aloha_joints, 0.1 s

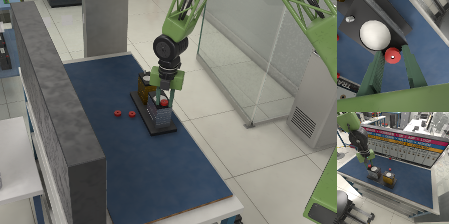R joints -3 45 119 0 16 69, 751 31 132, 0 0 -100, -91 -41 0, 34. Torso joints 813. Base. Camera 181 993 973, 39 -68 -62, -83 -56 9
[-0.046, 0.778, 2.079, -0.003, 0.282, 1.198, 0.33, 0.813, 0.000, 0.000, 0.000]

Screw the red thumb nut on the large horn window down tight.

[-0.045, 0.778, 2.078, 0.000, 0.282, 0.846, 0.33, 0.813, 0.000, 0.000, 0.000]
